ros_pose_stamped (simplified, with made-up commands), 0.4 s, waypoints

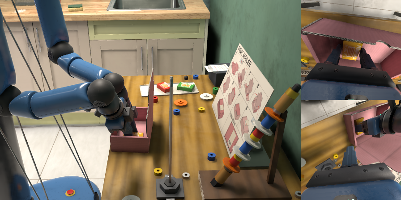R 439 -164 141, 21 49 -85, 0 87 50, 0. L 432 -27 23, 26 0 -97, 1 100 0, 58. Base. Camera 600 -1089 753, -8 88 -48, 100 8 -2
right_pose: {position: {x: 0.4390, y: -0.1644, z: 0.1407}, orientation: {x: 0.029, y: 0.961, z: 0.257, w: 0.101}}
right_gripper: {position: 0.0000}
left_pose: {position: {x: 0.4325, y: -0.0268, z: 0.0234}, orientation: {x: 0.003, y: 0.991, z: 0.000, w: 0.131}}
left_gripper: {position: 0.0576}
base: {forward: 0.0000, left: 0.0000, turn_left: 0.000}

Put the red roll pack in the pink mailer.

right_pose: {position: {x: 0.4392, y: -0.1642, z: 0.1402}, orientation: {x: 0.028, y: 0.962, z: 0.253, w: 0.101}}
left_pose: {position: {x: 0.4261, y: -0.0260, z: 0.0572}, orientation: {x: 0.005, y: 0.991, z: 0.000, w: 0.132}}
left_gripper: {position: 0.0608}
base: {forward: 0.0000, left: -0.0002, turn_left: 0.000}
